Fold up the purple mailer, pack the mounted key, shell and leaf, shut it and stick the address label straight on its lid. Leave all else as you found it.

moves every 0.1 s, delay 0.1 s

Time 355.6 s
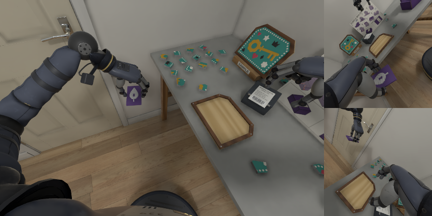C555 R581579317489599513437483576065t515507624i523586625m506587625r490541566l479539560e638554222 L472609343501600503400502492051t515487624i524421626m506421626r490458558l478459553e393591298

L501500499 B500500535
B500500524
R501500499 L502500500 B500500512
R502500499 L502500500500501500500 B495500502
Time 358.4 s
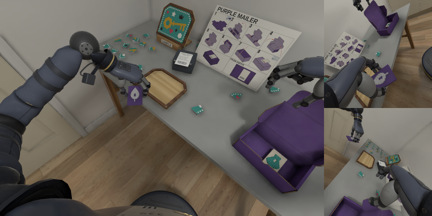C555 R581579317489599513437483576065t515507624i523586625m506587625r490541566l479539560e637554229 L473609343501600504400502493051t515487624i524421626m506421626r490458558l478459553e389591294

B500500418
B500500419
B500500420
B500500422
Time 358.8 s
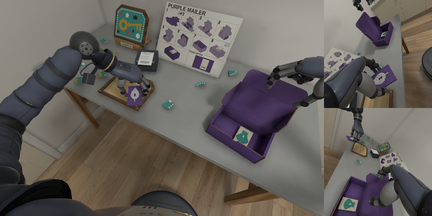C555 R581579317489599513437483576065t515507624i523586625m506587625r490541566l479539560e637554229 L473609343501600504400502493051t515487624i524421626m506421626r490458558l478459553e389591294

Li499503500m501504499 B500500425
B500500430
B500500434
B500500439
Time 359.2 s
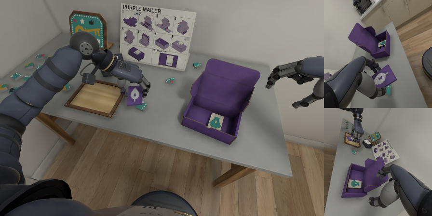C555 R581579317489599513437483576065t515507624i523586625m506587625r490541566l479539560e637554228 L473609343501600504400501493051t515487624i524421626m507421626r490458558l478459553e390591294

R499500500 B500500445
B500500452
L499500500 B500500458
B500500465
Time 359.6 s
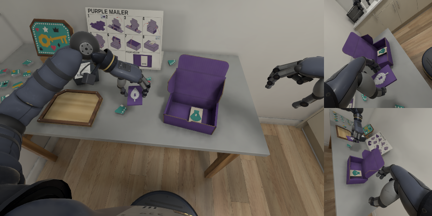C555 R581579317489599513437483576065t515507624i523586625m506587625r490541566l479539560e637554227 L473609343501600504400501493051t515487624i524421626m507421626r490458558l478459553e390591295

B500500473
R499500501 L499500500 B500500481
B500500489
L498500500
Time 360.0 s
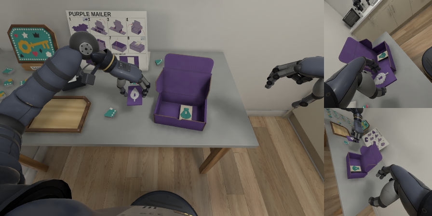C555 R581579317489599513437483576065t515507624i523586625m506587625r490541566l479539560e637554225 L473609343501600504400501493051t515487624i524421626m507421626r490458558l478459553e391591296

hold
hold
hold
hold
L520503491500501500500
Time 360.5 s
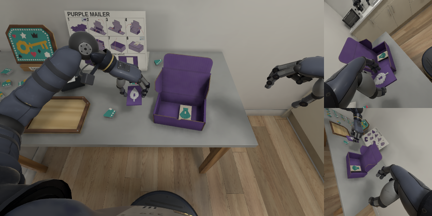C555 R581579317489599513437483576065t515507624i523586625m506587625r490541566l479539560e638554225 L473609343501600504400502493051t515487624i524421626m507421626r490458558l478459553e391591297

L540506482500503500500
L548506479500503500500
L548506480500503500500
L548507482500504500500
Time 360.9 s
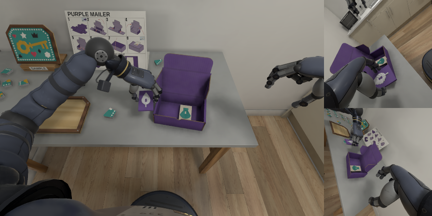C555 R581579317489599513437483576065t515507624i523586625m506587625r490541566l479539560e638554225 L486611337501600503400501496051t515487624i524421626m507421626r490458558l478459553e400595301

L548509486500504500500
L547511497501506500500
L545514510501508501500
L542517522501508502500
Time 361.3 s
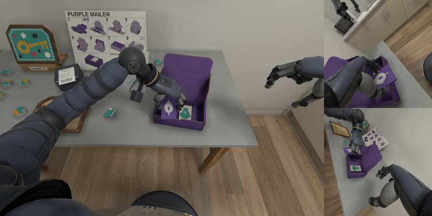C555 R581579317490599513437483576065t515507624i523586625m506587625r490541566l479539560e638554225 L508615332501600504400501503051t515487624i524421626m507421626r490458558l478459553e416600308

L537520527501508501500
L529527525501508501500
L520532519502506501500
L510522510
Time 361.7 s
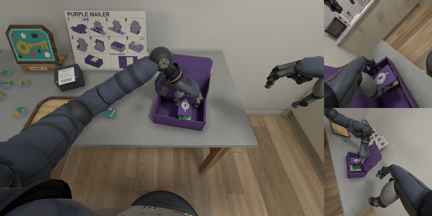C555 R581579317489599513437483576065t515507624i523586625m506587625r490541566l479539560e637554225 L524625342498600504401498516051t515487624i524421626m507421626r490458558l478459553e434600313

hold
L499500501
hold
L500502500
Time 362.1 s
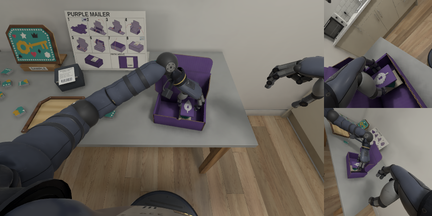C555 R581579317489599513437483576065t515507624i523586625m506587625r490541566l479539560e638554225 L527630345498600506402497518051t515487624i524421626m507421626r490458558l478459553e437600313

L500514500
L499525500500501500500
L499522499
L500513499
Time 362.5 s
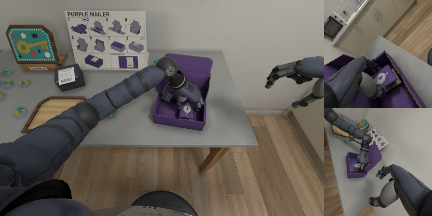C555 R581579317489599513437483576065t515507624i523586625m506587625r490541566l479539560e638554225 L526636345498600506402497519051t515487624i524421626m507421626r490458558l478459553e437603312

L500509500
L500508500
L500505500
hold
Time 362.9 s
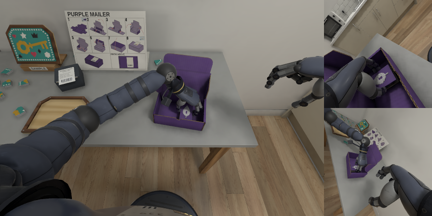C555 R581579317489599513437483576065t515507624i523586625m506587625r490541566l479539560e638554225 L526641345498600506402497519051t515487624i524421626m507421626r490458558l478459553e437604310

hold
Lt500495499m499503499
Lt500498500i500501500m500501500
Lt500501500i500499500m500499500
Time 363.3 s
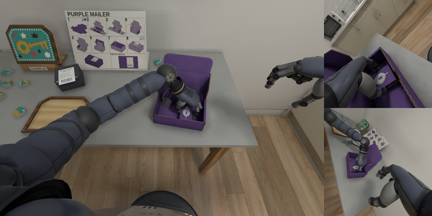C555 R581579317489599513437483576065t515507624i523586625m506587625r490541566l479539560e638554225 L527642345498600506402497519051t515487624i524421626m507421626r490458558l478459553e437604310

Lt500502500i500497500m501498500
Lt500503500i500496500m500496500
Lt500504500i500495500m500495500
Li500496500m500494500r500500502l500502502
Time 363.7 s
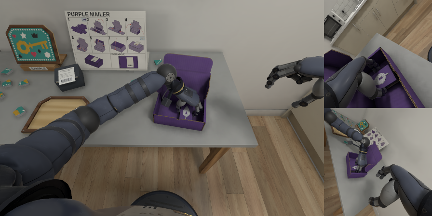C555 R581579317489599513437483576065t515507624i523586625m506587625r490541566l479539560e638554225 L527642345498600506402497519056t515490624i524418626m507419626r490458558l478459553e437604310

Lm500496500r500500504l500502503
L500496500r500501504l500501502
L500478500r499500503l500500502
L498459499m499500500
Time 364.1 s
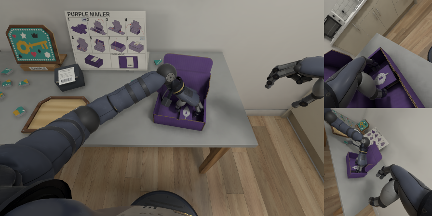C555 R581579317489599513437483576065t515507624i523586625m506587625r490541566l479539560e638554225 L527641345498600506402497519063t515493624i524415626m507414626r490458561l478460555e437604310

L493453494499498500500r500500502l501500502
L486456488499496499500t500499500r500500502
L476467480499494498500l500500502
L468478472499492498500r500501501l500500502
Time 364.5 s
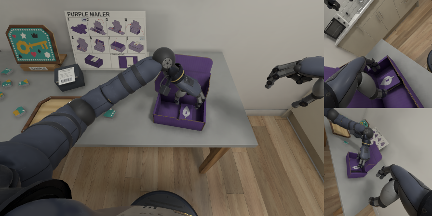C555 R581579317489599513437483576065t515507624i523586625m506587625r490541566l479539560e637554225 L523623342499600506401498516064t515493624i524415626m506414626r490458564l479460557e433599314

L464485468498491498500r500501501
L465488470498491498500
L479494481r500501501
L494499494499498500500
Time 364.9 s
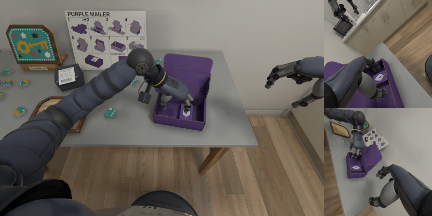C555 R581579317489599513437483576065t515507624i523586625m506587625r490541566l479539560e638554225 L508614328502600504400502502063t515492624i524415626m506414626r490459565l478460559e415601307

hold
hold
hold
hold
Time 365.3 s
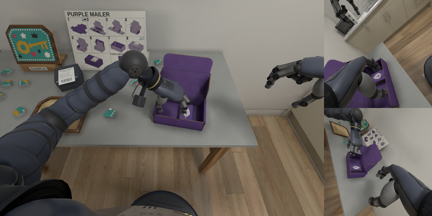C555 R581579317489599513437483576065t515507624i523586625m506587625r490541566l479539560e637554225 L507614328502600503400502501063t515492624i524415626m506414626r490460566l478460559e415601307

R493513506497509505500t500492500i500508500m500508500 L493499501498496500500
R487526513494517511500t500489500i500511500m500510500 L487498502495491499500
R485531515493520513500m500509500 L485498502494489499500
R485530514493521513500 L485498502495488499500
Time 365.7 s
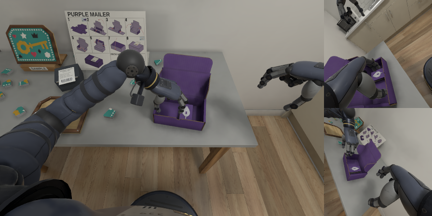C555 R577586321481598510453482586081t515499624i523595625m506595625r490541566l479539560e637556228 L504614328503600499400503492063t515492624i524415626m506414626r490460566l478460559e411601305

R484530513493521513500 L485498501495489499500
R485531513492521512500 L485497502494489498500
R485531514492520512500 L485497502494489498500
R485531514493521513500 L485498502495489499500
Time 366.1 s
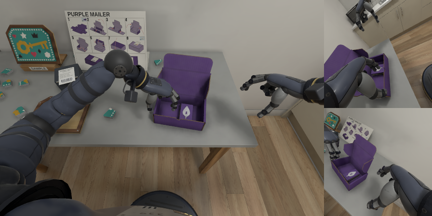C555 R571598326467594507481486597086t515496624i523597625m506597625r490541566l479539560e637560233 L498613329505600492403503477063t515492624i524415626m506414626r490460566l478460559e406601302

R484532514493521513500 L485498502495489499500
R481532514493520512500 L485498502494489499500
R476531516494517510500 L485498502494489499500
R470529517496513507500e485528531 L485498501495489499500
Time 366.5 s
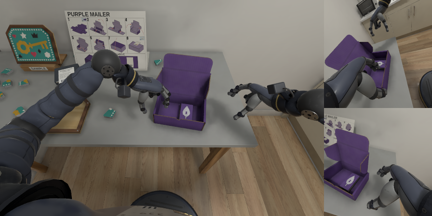C555 R563612332452587509513497599086t515496624i523597625m506597625r490541566l479539560e634569241 L492612329509598485408503460063t515492624i524415626m506414626r490460566l478460559e400600298

R464526517498508504500e481528534 L485497502495489499500
R463521516e480526532 L486498502495489499500
R477512509 L491499501497493499500
R493504502
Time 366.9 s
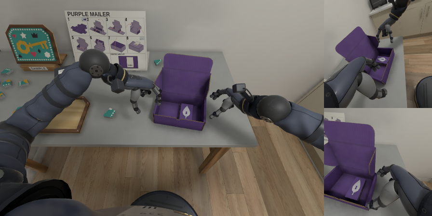C555 R548623340447584512526502597086t515496624i523597625m506597625r490541566l479539560e627581255 L485610330514597479416500445063t515492624i524415626m506414626r490460566l478460559e395598293

hold
hold
hold
hold
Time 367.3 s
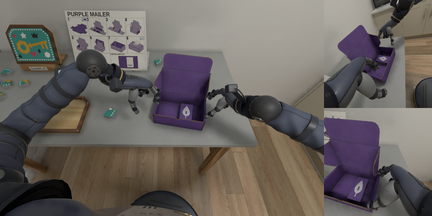C555 R546624340447584512526502597086t515496624i523597625m506597625r490541566l479539560e625582256 L485610330515597479418500443063t515492624i524415626m506414626r490460566l478460559e393598293

hold
L500500500
hold
hold
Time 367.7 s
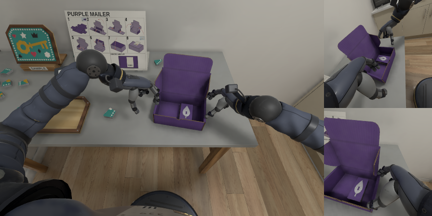C555 R546624340447584512526502597086t515496624i523597625m506597625r490541566l479539560e626582256 L485610330515597479417500443063t515492624i524415626m506414626r490460566l478460559e394598293

hold
Lt505498501i500496499
Lt531481499i501482497m500490501r500500505l500500501
Lt552457487i502466490m500467498r498491535l500500517
Lt550435468i502456481m499445486r494449554l493479541
Lt520427455i502461476m498450481r492404531l482436537
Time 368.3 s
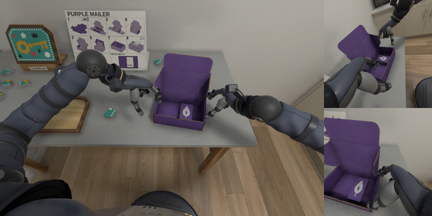C555 R546624340447584512526502597086t515496624i523597625m506597625r490541566l479539560e626582256 L485610330515597479418500443062t545476624i525397623m506402627r490461576l478461563e394598293

Lt490441460m498471483r492405497l479423512
Lt484468478i500490490m499489491r499442477l486438486
Lt491492495i499501501m500498498l495474485
Lt498507506i493523518m500521513r502504503l500493494
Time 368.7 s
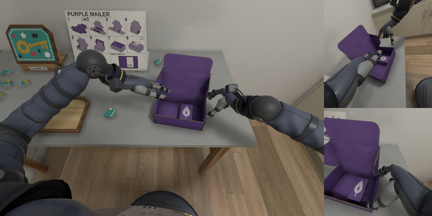C555 R546624340447584512526502597086t515496624i523597625m506597625r490541566l479539560e626582256 L485610330515597479417500443029t563400576i527359599m504352608r481361603l459387594e394598293

Lt494521513i490555529m499570516r502545521l502516510
Lt482534512i492581522m501597484r505589504l511558512
Lt469542502i497571507m502578455r507590466l518578483
Lt470537493i500540498m503537456r506556447l515561464
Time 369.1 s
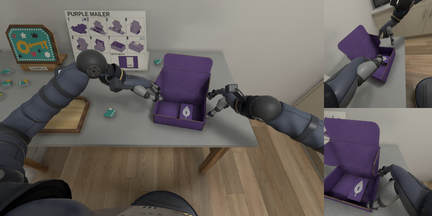C555 R546624340447584512526502597086t515496624i523597625m506597625r490541566l479539560e626582256 L485610330515597479417500443000t553417588i516408628m503419622r484404620l462401601e394598293

Lt480524494i501512498l511525461
hold
Lt497503499m500500495r500501496l501500493
R500504501 L499500503498495497500t498502499i500504499
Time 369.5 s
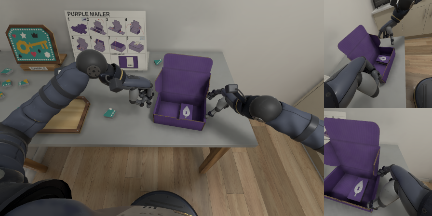C555 R546624340447584512526502597086t515496624i523597625m506597625r490541566l479539560e626582256 L485610330515597479418500443000t524454583i517447626m506456579r490459567l478462562e394598293

R501512501 L498499508495486491500i500504499r500500499
R501516500 L496498511493479487500t499502499
R501512500 L496498511493477487500t499501498
R500509500 L496499513493477487500t499500499
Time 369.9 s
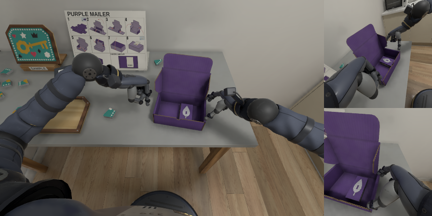C555 R546629341447584512526502597086t515496624i523597625m506597625r490541566l479539560e625584256 L484610333530593477430505429000t522456582i517451625m506456575r490460566l478462560e391600288

R500508500 L496499517493477486500
R500506500 L495501527494481488500
R500503500 L494503539496487492500
L501504547497492495500
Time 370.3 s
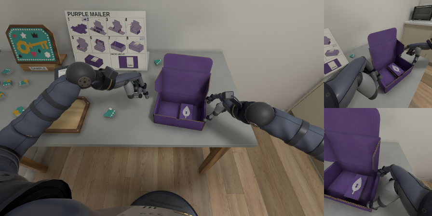C555 R546632341447584512526502597087t516496624i523597625m506597625r490541566l479539560e625586256 L483609342554582482458508410000t521456581i517452625m506456574r490460566l478462560e390604281

Rt499501500 L514505548
L518505535
L510502516501500501500
Rt498502500
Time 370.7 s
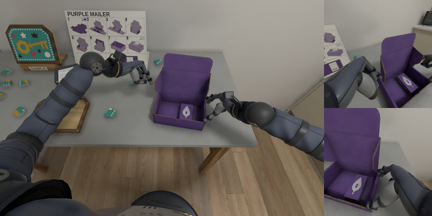C555 R546632341447584512526502597087t516495624i524597625m506597625r490541566l479539560e625586255 L487611360559579483465506407000t521456581i517452625m506456574r490460566l478462560e400606290

hold
hold
L505501494501500501500
L510502489502500502500
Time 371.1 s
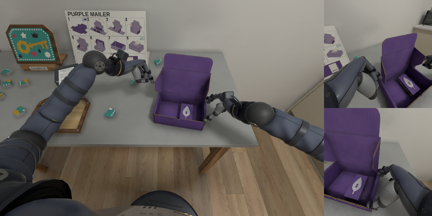C555 R546632341447584512526502597086t516496624i524598625m506597625r490541566l479539560e625586256 L488611361559579484465507407000t521456581i517452625m506456574r490460566l478462560e401606291

Rt498502501 L514501489505500503500
Ri500499501 L516499492508501504500
L516500495510502504500
Rt497502500 L515500497511502504500
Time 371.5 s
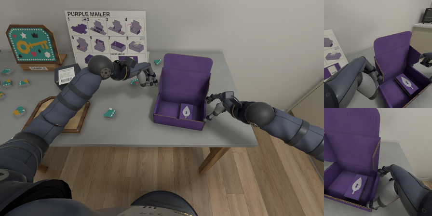C555 R546632341447584512526502597086t516496625i524597626m506597625r490541566l479539560e625586256 L494611357554583491463514408000t521456581i517452625m506456574r490460566l478462560e403609291

Rt497502500 L509500497508501503500
Rt499503501m500498500r500500499 L503500499
Rt499508501i500498500m500496500r500500498l500500498
Rt500510501i500496500m500495500r500500497l501500497 L499501501499500500500
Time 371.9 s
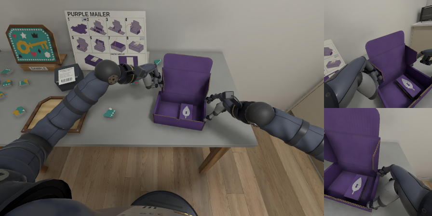C555 R546632341447584512526502597086t516496625i524597626m506597625r490541566l479539560e625586256 L497611356551586498462521410000t521456581i517452625m506456574r490460566l478462560e404609291

Rt499511501m500495500r500500497 L494500502494499498500
Rt499508501i499498500m500498500r500500497l501501497 L488500504490498496500
Rt499504500i499500500m500501500r500500497 L482501507488498495500
Rt499501500i499502500m500503500r500500497l500500498 L481502508489499495500
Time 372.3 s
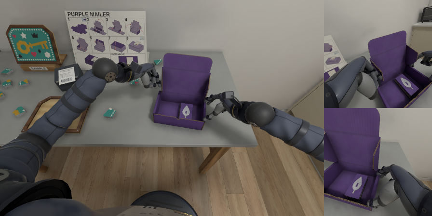C555 R546632341447584512526502597078t516500625i524595626m506591625r490540563l479539557e625586256 L494611357554584492463515408000t521456581i517452625m506456574r490460566l478462560e403609291

Rt499500500r500501498l500501498 L487501506494500496500
Rt499499500i500503500m500502500l500500499
Rt499500500i500501500m500502500r500501501l500500501
Rm500502500r500500502
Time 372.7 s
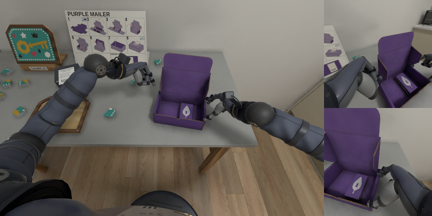C555 R546632341447584512526502597082t516498625i524596626m506594625r490541560l479540554e625586255 L489612358559579484465508407000t521456581i517452625m506456574r490460566l478462560e400607290

Rt499500500r500499503l500500502
Rl501500502
Rm500501500r500500502 L494500496
Rt499500500l501499502 L484500489
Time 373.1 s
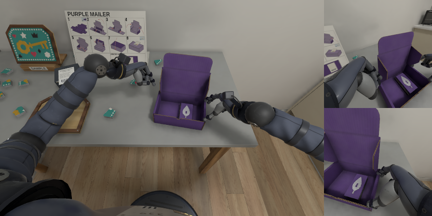C555 R546632341447584512526502597083t516498625i524596626m506596625r490540563l479540557e625586256 L489612358559580484465508407000t521456581i517452625m506456574r490460566l478462560e400607290

Rr500500501 L476500483
L473499481
L479500486499500500500
Rt499501500l500500499 L491500494
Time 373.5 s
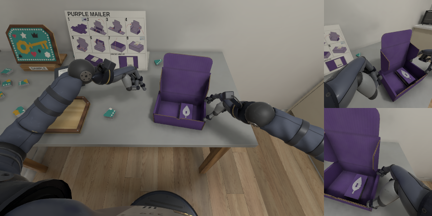C555 R546632341447584512526502597084t516498625i524597626m506597625r490540564l479539558e625586256 L479611351559580485465508407000t521456581i517452625m506456574r490460566l478462560e391604282

Rm500499500r500500499
hold
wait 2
Rt498500500m500501500r500500501
Rl500500501 Lt500500507i499492502m500501504
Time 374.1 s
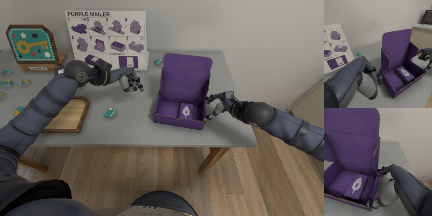C555 R546632341447584512526502597083t517498625i524597626m506596625r490540563l479539557e625586256 L478611350558580484465507407000t521456581i517452625m506456574r490460566l478462560e389603280

Lt498509529i500475504m499498520
Lt496533542i502458503m498476542
Lt495551534i504453498m500451544l501499499
Lt496545516i505470497m501442529
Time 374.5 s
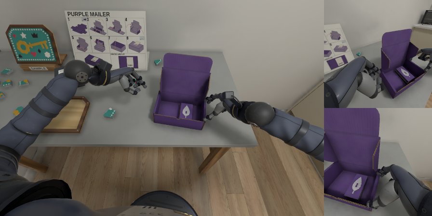C555 R546632341447584512526502597084t516498625i524596626m506597625r490540564l479539558e625586256 L478611350558580484465507407024t518472617i517420629m505447607r490460566l478462560e389603280

Lt498528502i505485497
Lt499512498i504491497m501481500
Lm500493499
Lt500502499m500497500
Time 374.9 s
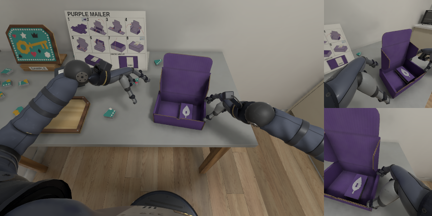C555 R546632341447584512526502597084t516498625i524596626m506597625r490540564l479539558e625586256 L478611350559580484465507407096t515510624i523398625m506396625r490460566l479461559e389603280

hold
Li500496499
hold
hold
hold
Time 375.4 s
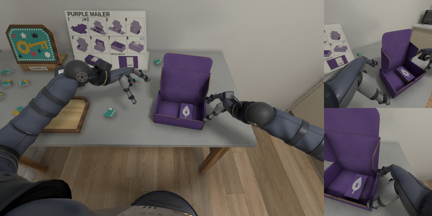C555 R546632341447584512526502597084t516498625i524596626m506597625r490540564l479539558e625586256 L478611350559580484465507407096t515512623i524395624m506394625r490460566l479461559e389603280

hold
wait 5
L502486490t500490502i500507501m500504500
L505471480t500482502i500514501m500512500
L507465476501500501500i500514501m500512500e497493505
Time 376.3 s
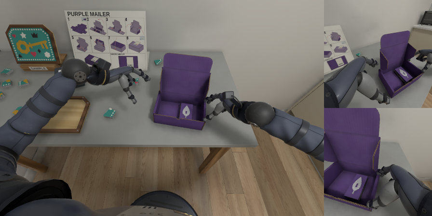C555 R546632341447584512526502597084t516497625i524596626m506597625r490540564l479539558e625586255 L478607347559579484465507407095t515507624i523399625m506396625r490460566l479461559e388603280

L510466478501500502500t500488500i500511500m500512500
L518468483503499504500t500489500i500511500m500512500
L526471487505499506500t500487500i500511500m500512500
Rt499500500 L534476493506499508500t500486500i500511500m500512500
